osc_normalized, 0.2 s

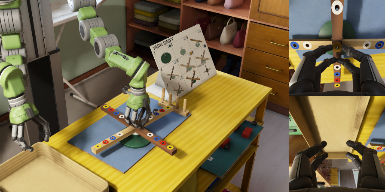R 527 -414 168, 34 2 -94, -7 100 0, 50, tips 18 -33 146, 18 33 147, -18 33 147, -18 -33 147. L 648 -12 94, 0 0 -100, 11 99 0, 20, tips 19 19 146, 18 -17 146, -18 -7 142, -18 7 142. Base. Camera 1481 -918 987, -56 64 -53, 75 67 1

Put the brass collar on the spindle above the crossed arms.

[0.000, 0.000, 0.000, 0.000, 0.000, 0.000, 0.21, 0.000, 0.000, 0.000, 0.000, 0.000, 0.000, 0.000, 0.000, 0.000, 0.000, 0.000, 0.000, -0.002, -0.002, -0.039, 0.000, 0.000, 0.000, 0.92, 0.000, 0.000, 0.000, 0.000, 0.000, 0.000, 0.000, 0.000, 0.000, 0.000, 0.000, 0.000, 0.000, 0.000, 0.000]
